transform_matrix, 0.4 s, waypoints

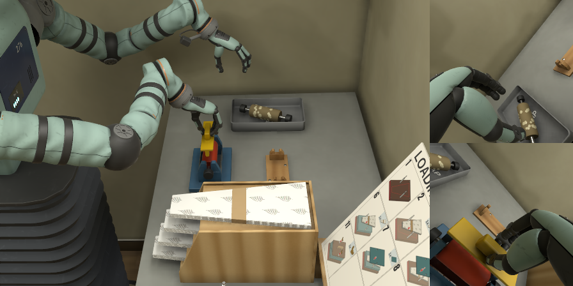R 453 146 141, 4 -1 -100, 100 -1 4, 9, tips 13 28 104, 17 50 105, 4 50 106. L 518 339 208, 11 -2 -99, -98 17 -11, 54, tips 12 -6 105, 17 -73 106, 3 -73 105. Base. Camera 566 -916 952, -7 78 -63, 100 4 -6
right matrix: 0.010 0.999 0.036 0.453 1.000 -0.010 -0.009 0.146 -0.009 0.036 -0.999 0.141; gripper: 0.009; thumb: 0.013 0.028 0.104; index: 0.017 0.050 0.105; middle: 0.004 0.050 0.106
left matrix: -0.166 -0.980 0.109 0.518 -0.986 0.165 -0.021 0.339 0.003 -0.111 -0.994 0.208; gripper: 0.054; thumb: 0.012 -0.006 0.105; index: 0.017 -0.073 0.106; middle: 0.003 -0.073 0.105
base: 0.000 0.000 0.000

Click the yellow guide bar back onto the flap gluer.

right matrix: 0.008 0.999 0.037 0.453 1.000 -0.008 -0.004 0.146 -0.004 0.037 -0.999 0.130; gripper: 0.000; thumb: 0.014 0.044 0.100; index: 0.017 0.040 0.102; middle: 0.004 0.044 0.102
left matrix: -0.165 -0.980 0.109 0.518 -0.986 0.164 -0.021 0.339 0.003 -0.111 -0.994 0.207; index: 0.017 -0.072 0.106; middle: 0.003 -0.072 0.105
